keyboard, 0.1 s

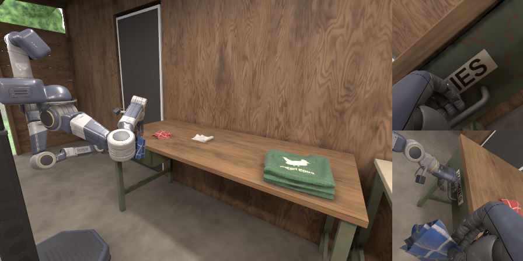R -342 322 1002, 0 100 0, -45 0 89, 0, tips 16 41 122, 21 56 125, 4 57 124, -12 53 122, -27 55 109. L -511 567 1313, 34 84 43, -52 55 -66, 27, tips 15 -26 124, 21 -68 125, 4 -68 125, -12 -68 121, -28 -71 110. Base. Camera 1243, 1 26 97, 100 -2 0

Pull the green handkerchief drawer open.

R> x1 L> x4 thumb 0 -3 0 index 0 4 0 middle 0 5 0 ring 0 4 0 little 0 5 0
